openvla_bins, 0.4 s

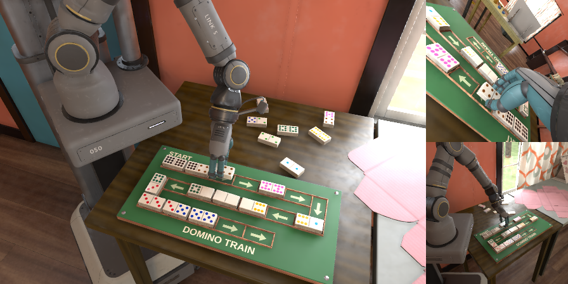R 20 62 766, 2 71 71, -33 67 -66, 23, tips 13 21 105, 18 56 105, 4 57 105. Base. Camera 637, -2 -70 -71

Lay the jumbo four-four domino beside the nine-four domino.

127 135 136 128 131 131 27 128 128 128 128 128 128 128 128 128 128 128 128
